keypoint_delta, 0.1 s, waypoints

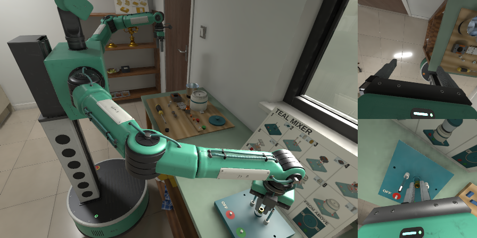R 294 579 322, -1 100 0, 87 0 -49, 15. L -137 333 1441, 0 100 0, 35 0 -94, 110. Base. Camera 647, 1 57 82, 100 -3 0

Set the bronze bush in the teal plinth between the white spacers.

R500502502504501498496501503 L500500500500500500500500500 B500500500
